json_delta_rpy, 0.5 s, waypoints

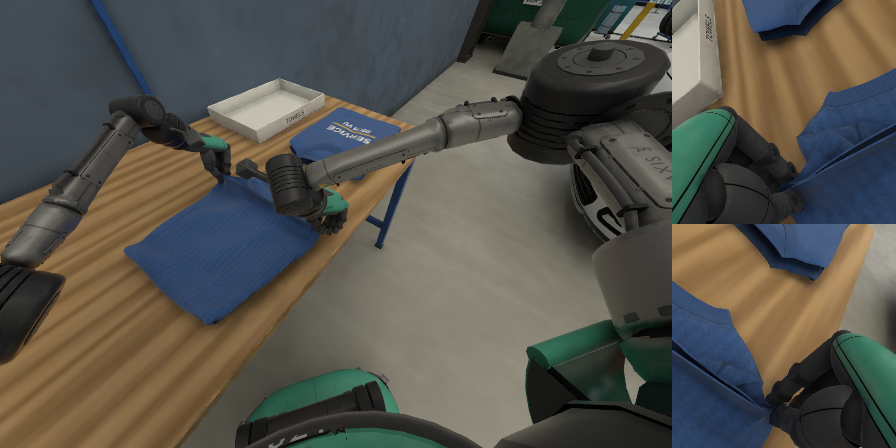R 460 -81 45, -4 5 -100, 71 -70 -6, 0, tips 14 45 124, 23 54 127, 4 44 124, -13 47 122, -27 49 110. L 682 130 46, -4 5 -100, -73 68 6, 0, tips 15 -36 125, 22 -50 126, 3 -47 126, -13 -47 122, -28 -49 110. Base. Head -15 42. Camera 152 -22 448, 59 -19 -78, -26 -97 4

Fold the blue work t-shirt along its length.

{"right": {"position": {"x": -19.9, "y": 24.6, "z": 46.1}, "rotation": {"roll": -2.4, "pitch": -2.2, "yaw": 2.7}, "thumb": {"thumb_x": 7.7, "thumb_y": 38.4, "thumb_z": -24.4}, "index": {"index_x": -4.3, "index_y": -26.4, "index_z": -13.4}, "middle": {"middle_x": 1.9, "middle_y": -8.4, "middle_z": -5.4}, "ring": {"ring_x": 0.0, "ring_y": 0.7, "ring_z": 0.0}, "little": {"little_x": 0.0, "little_y": 0.4, "little_z": 0.0}}, "left": {"position": {"x": -18.8, "y": 22.7, "z": 45.7}, "rotation": {"roll": -2.6, "pitch": -2.2, "yaw": 1.1}, "thumb": {"thumb_x": 5.9, "thumb_y": -44.5, "thumb_z": -25.4}, "index": {"index_x": -4.5, "index_y": 25.8, "index_z": -13.3}, "middle": {"middle_x": 2.9, "middle_y": 12.8, "middle_z": -7.5}, "ring": {"ring_x": 0.0, "ring_y": 0.1, "ring_z": 0.0}, "little": {"little_x": 0.1, "little_y": -0.3, "little_z": 0.0}}}
